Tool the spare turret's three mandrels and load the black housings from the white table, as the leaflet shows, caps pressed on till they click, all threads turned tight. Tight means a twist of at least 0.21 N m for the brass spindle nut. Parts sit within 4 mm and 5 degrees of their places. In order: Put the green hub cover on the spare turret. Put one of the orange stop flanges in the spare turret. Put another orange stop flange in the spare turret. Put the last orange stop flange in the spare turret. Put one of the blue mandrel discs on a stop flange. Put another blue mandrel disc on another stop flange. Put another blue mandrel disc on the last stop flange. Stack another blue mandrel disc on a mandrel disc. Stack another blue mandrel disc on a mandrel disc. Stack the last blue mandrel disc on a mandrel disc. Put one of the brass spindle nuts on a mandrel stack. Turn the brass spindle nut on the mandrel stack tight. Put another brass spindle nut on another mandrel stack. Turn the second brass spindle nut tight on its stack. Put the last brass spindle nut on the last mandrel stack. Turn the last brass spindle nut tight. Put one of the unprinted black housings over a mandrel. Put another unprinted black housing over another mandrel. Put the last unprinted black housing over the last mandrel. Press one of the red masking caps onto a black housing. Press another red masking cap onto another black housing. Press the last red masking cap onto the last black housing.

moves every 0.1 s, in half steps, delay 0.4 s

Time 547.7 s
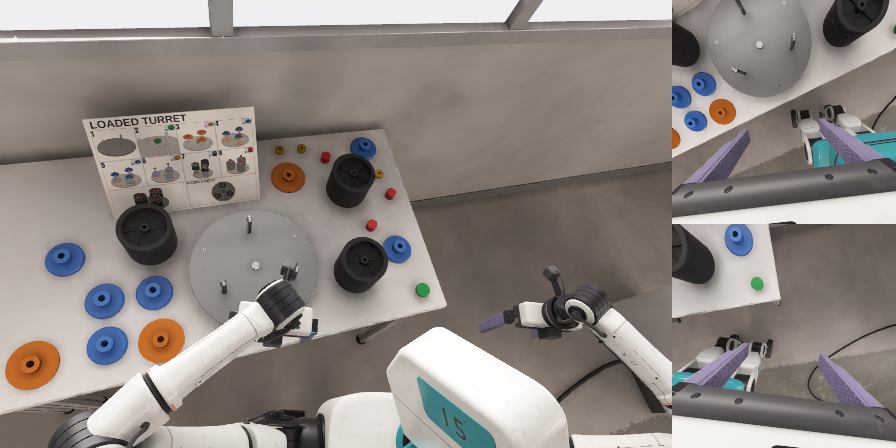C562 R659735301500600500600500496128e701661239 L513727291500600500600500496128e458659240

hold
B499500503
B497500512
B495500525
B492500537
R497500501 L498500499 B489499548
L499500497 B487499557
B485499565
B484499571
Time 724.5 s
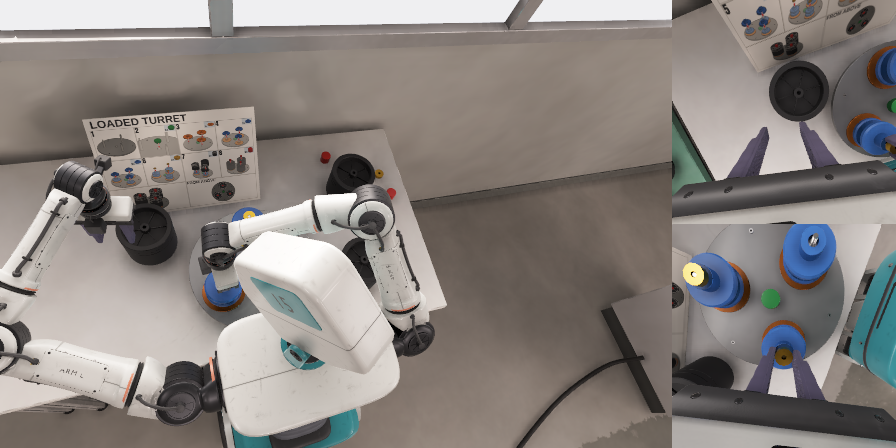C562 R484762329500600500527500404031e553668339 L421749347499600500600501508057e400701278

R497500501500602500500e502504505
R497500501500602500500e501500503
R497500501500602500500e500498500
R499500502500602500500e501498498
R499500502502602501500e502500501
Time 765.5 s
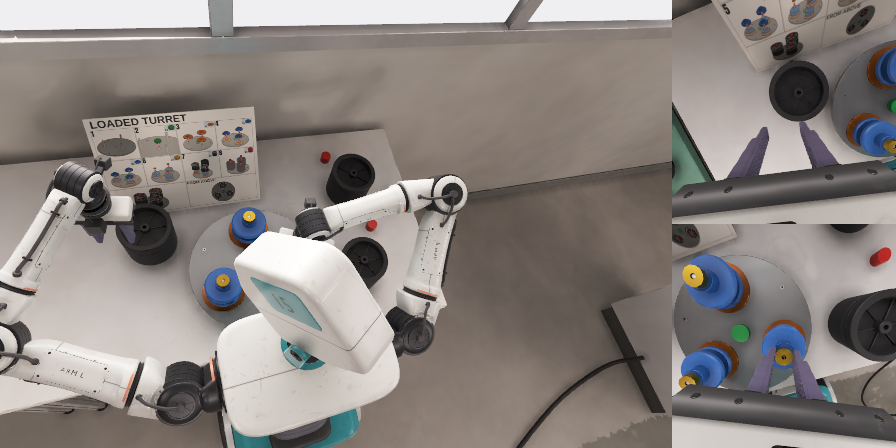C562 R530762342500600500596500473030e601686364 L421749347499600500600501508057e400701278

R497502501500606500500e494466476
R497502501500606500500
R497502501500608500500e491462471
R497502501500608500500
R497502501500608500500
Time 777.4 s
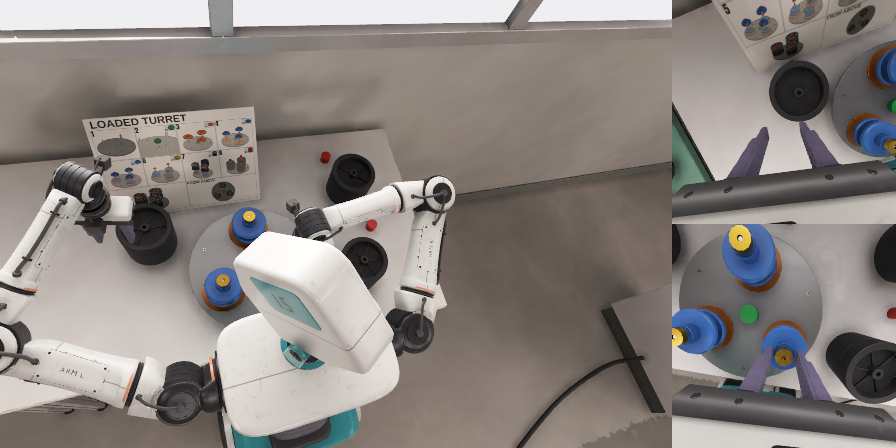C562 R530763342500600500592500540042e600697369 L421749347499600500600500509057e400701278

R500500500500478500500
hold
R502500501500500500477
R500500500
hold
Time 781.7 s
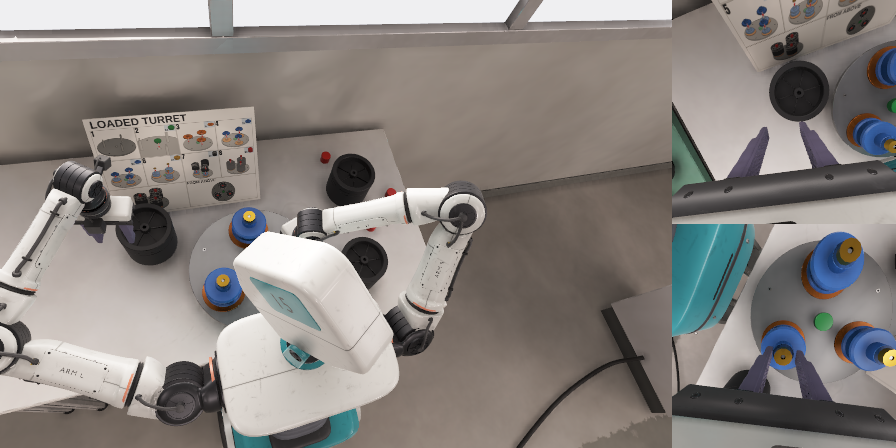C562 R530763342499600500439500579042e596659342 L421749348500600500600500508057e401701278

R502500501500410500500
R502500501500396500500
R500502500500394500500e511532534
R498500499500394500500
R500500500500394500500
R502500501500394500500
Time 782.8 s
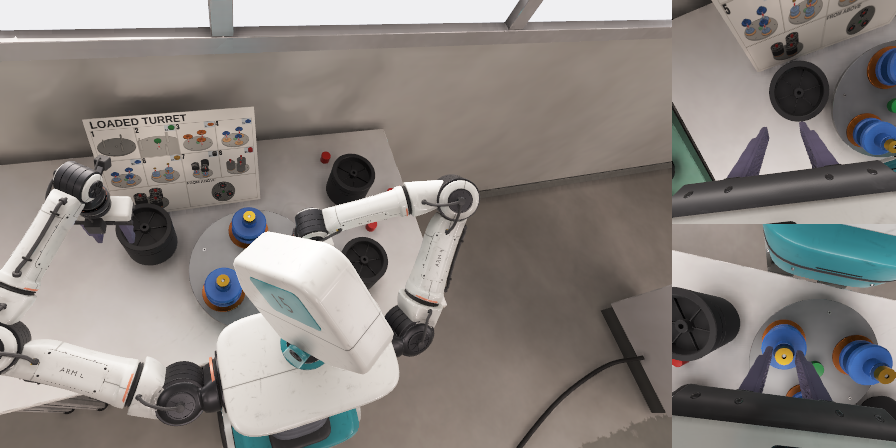C562 R530763342500600500409500459042e600673355 L421749348499600500600501508057e400701278

R500500500500394500500
R500500500498394499500
R499500502498394499500e500528517
R500500500500394500500
R498500499500394500500
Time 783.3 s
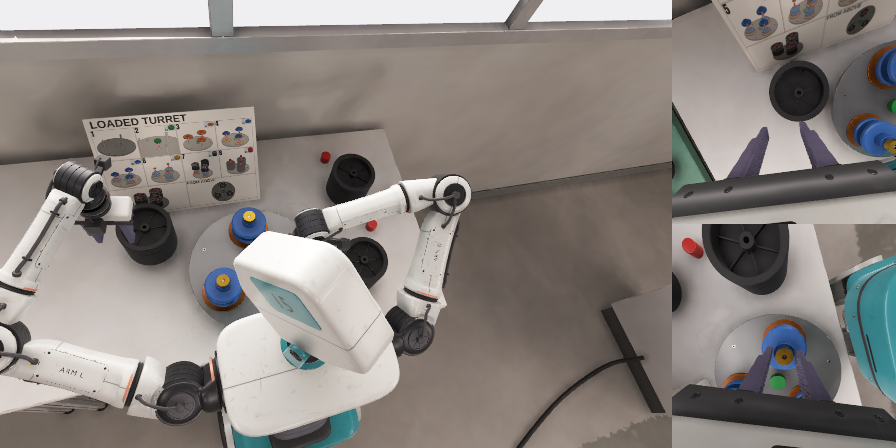C562 R530763342500600500486500401042e601682362 L421749348499600500600501509057e400701278

R500502500500394500500e498528512
R500500500500394500500
R501500498500392500500
R500500500500392500500e497522509
R500502500500394500500
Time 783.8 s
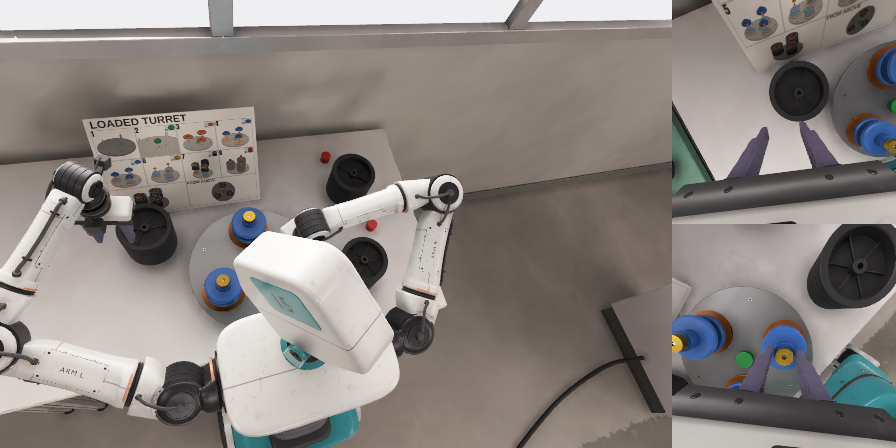C562 R530763342500600500576500435042e601690366 L421749347499600500600501508057e400701278

R500500500500394500500
R500500500500394500500
R499500502500394500500e493522506
R500500500500402500500
R501500498500438500500
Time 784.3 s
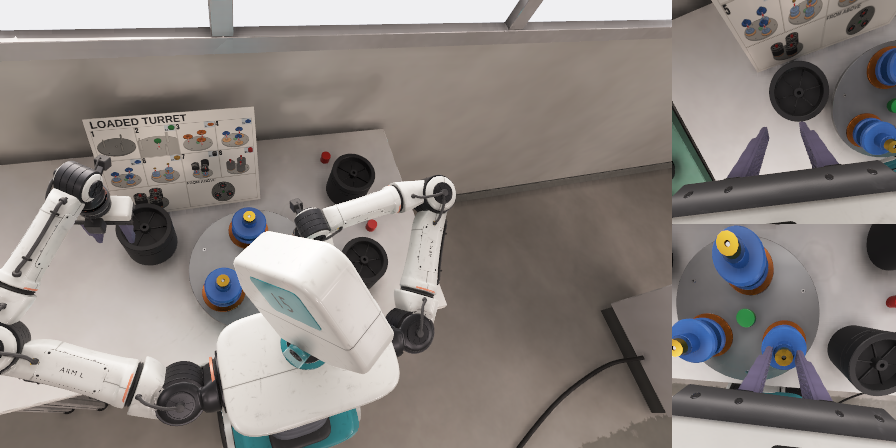C562 R530763342500600500595500530042e600697369 L421749348499600500600501508057e400700278

hold
hold
R499500502501500498476
hold
R500500500
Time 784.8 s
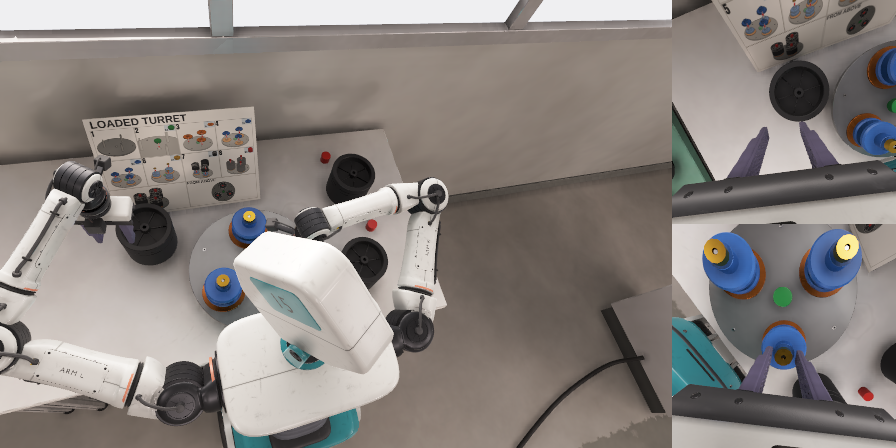C562 R530763342500600499539501592042e599704371 L421749347500600500600500509057e400701278

hold
hold
hold
hold
hold
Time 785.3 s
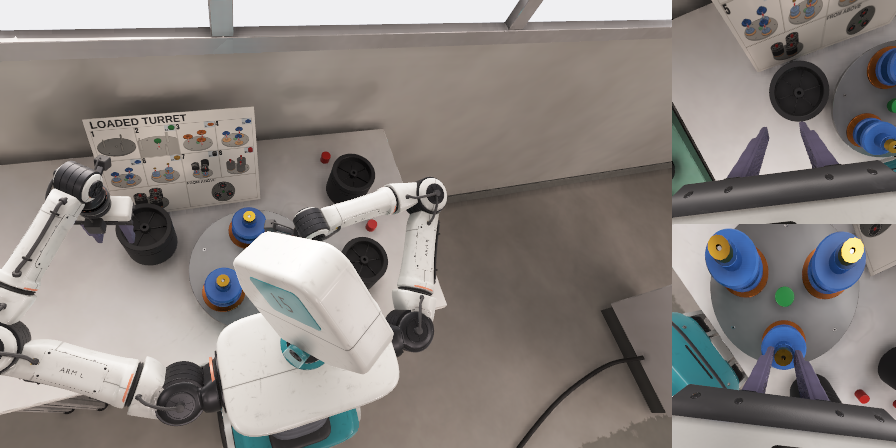C562 R530763342500600499537500593031e598704371 L421749347499600500600500508057e400701278

R502500501502546501500
R502500501502590501500
R502500501500606500500e507474492
R502500501500606500500
R500500500500606500500e503472491
R500500500500606500500
R500500500500606500500e504470489
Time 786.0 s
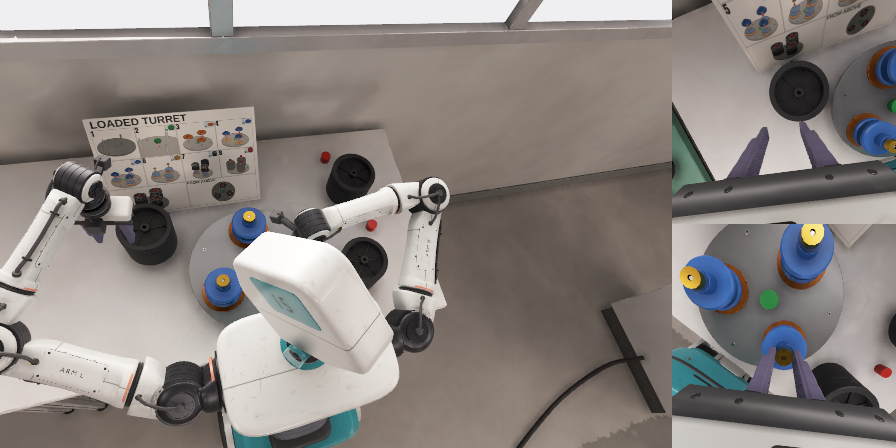C562 R530763342500600500573500569030e599702371 L421749347499600500600500508057e400701278

R500500500498606499500
R498500499500608500500
R498500499500608500500e500470487
R498500499500606500500
R498500499500606500500
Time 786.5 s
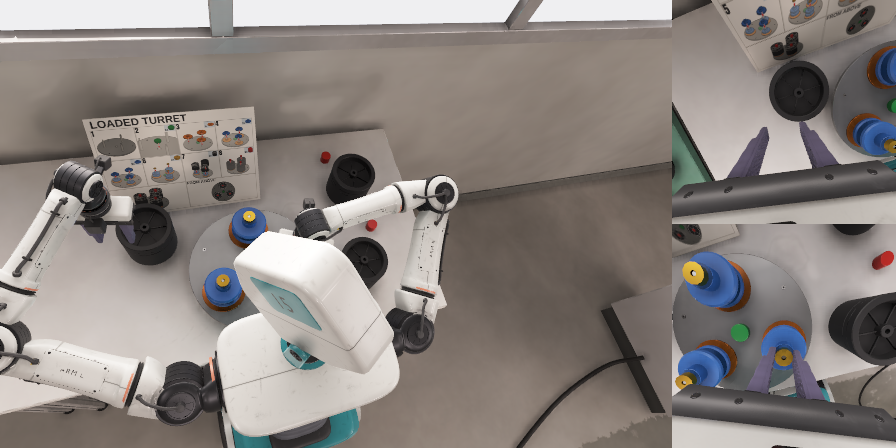C562 R530763342500600500597500476030e600694368 L421749347499600500600501508057e400701278

R497500501500606500500e502468484
R497500501500606500500
R497500501502606501500
R497500501502606501500e499466478
R497500503502608501500
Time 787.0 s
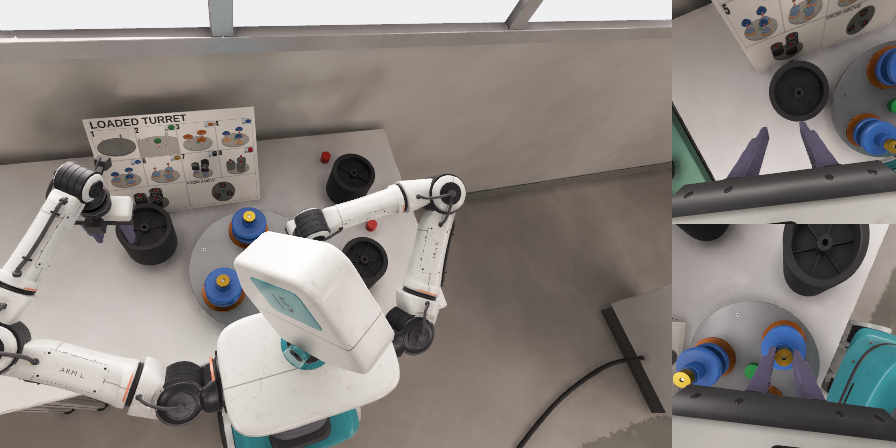C562 R530763342500600500531500405030e601687365 L421749347499600500600501508057e400701278

R497500503502608501500
R497500503502606501500e494464475
R497500503502606501500
R499500504502606501500
R499500504503606499500e489460466
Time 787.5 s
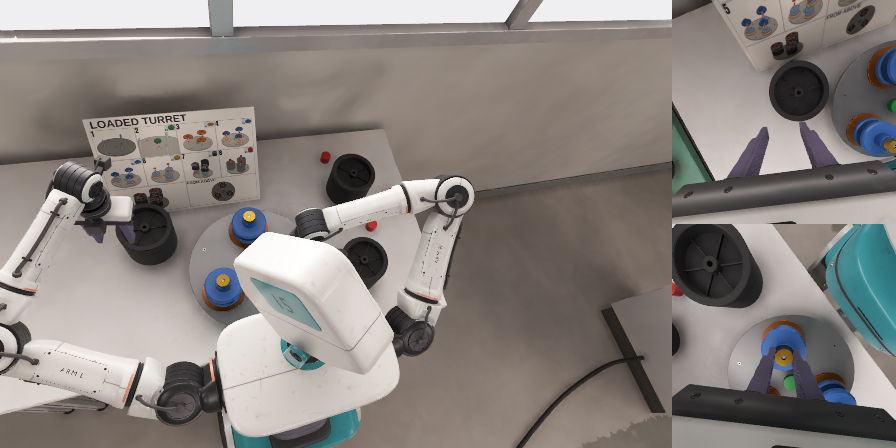C562 R530763342500600499436500423030e601678359 L421749347499600500600501509057e400701278

R499500504501606498500
R499500504501606498500
R499500504501606498500
R500500504501600498511
R500500504501562498500
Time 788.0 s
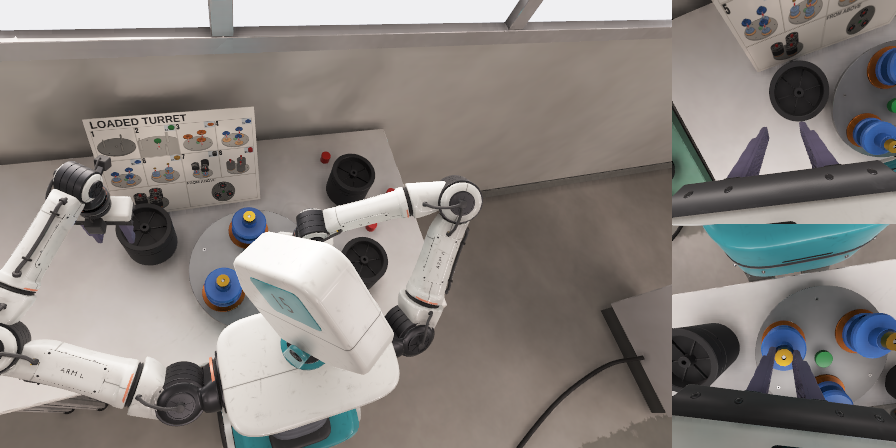C562 R530763342500600500401500513030e599669352 L421749347499600500600501508057e400701278

R501500503501522498500
hold
hold
R500500500
hold
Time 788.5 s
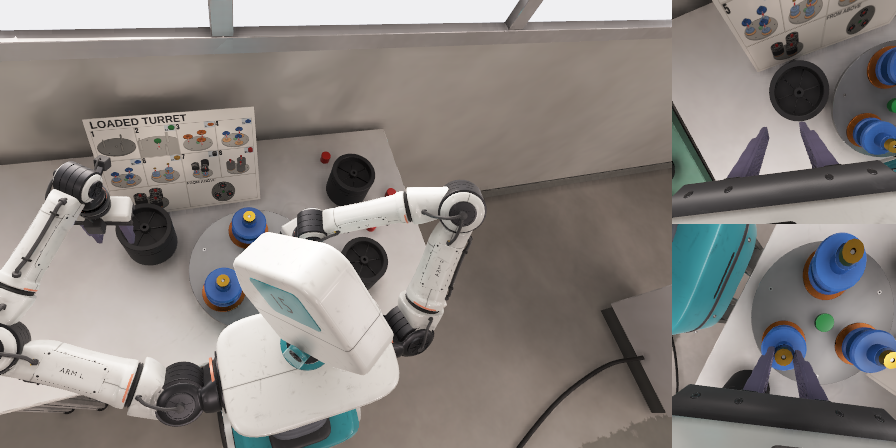C562 R530763342500600500438500579042e596661344 L421749347499600500600500509057e400701278

hold
hold
R500500500500454500500
R500500500500410500500e512526530
R500500500499396502500
R500500500500394500500
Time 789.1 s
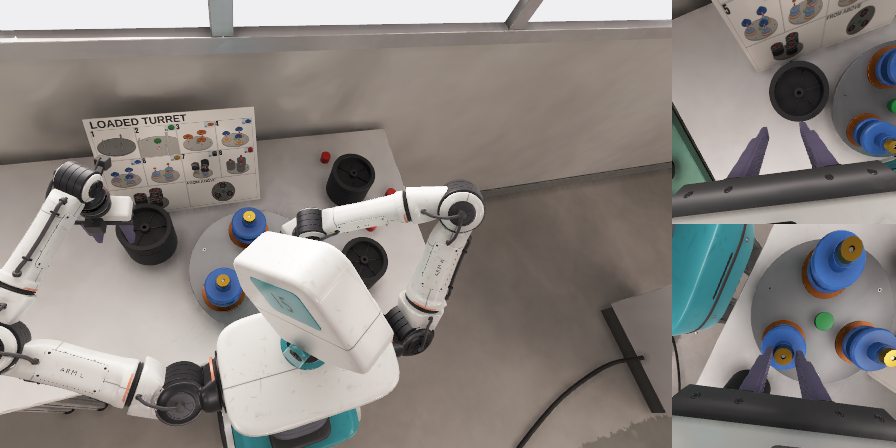C562 R530763342500600500439500579041e596660343 L421749348499600500600501508057e400701278

R500500500500394500500
R500500500500394500500
R500500500500394500500e509532527
R500502500500394500500
R500502500499394502500
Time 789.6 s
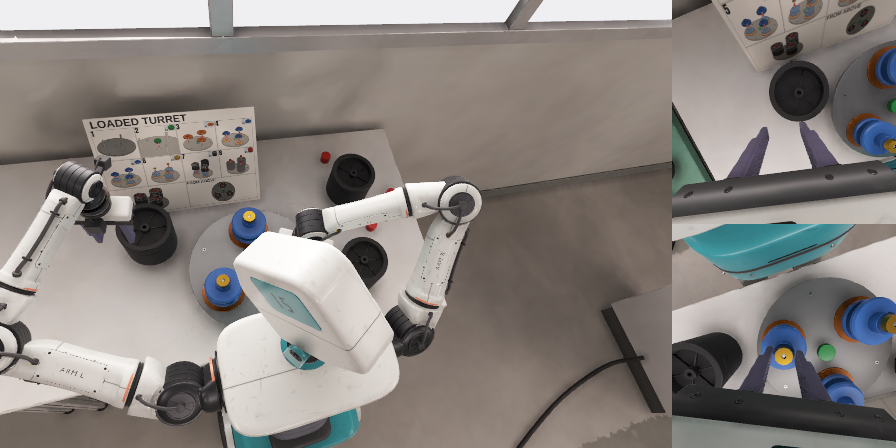C562 R530763342500600500400500507041e599667351 L421749347499600500600501508057e400701278

R500500500499394502500
R500500500500394500500e501528520
R500500500500394500500
R498500499500394500500
R500500500500394500500e498528516
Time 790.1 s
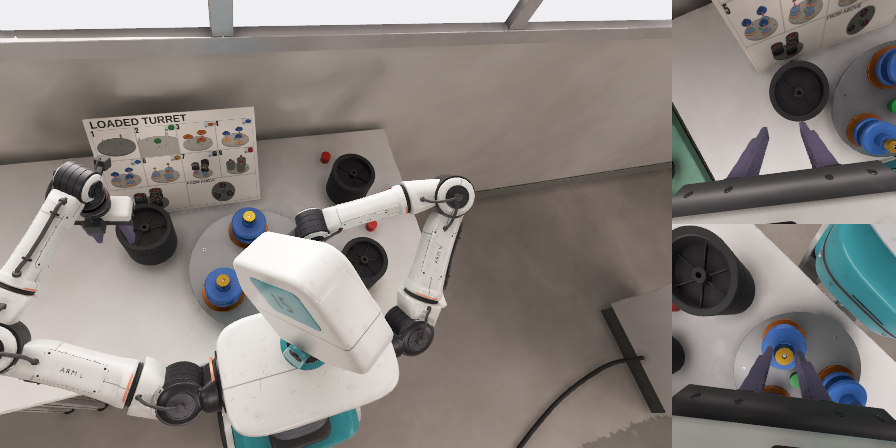C562 R530763342500600500440500420041e601677359 L421749347500600500600500509057e401701278

R500500500500394500500
R501502498500394500500
R500502500500394500500
R500500500500394500500e497524509
R500500500500394500500
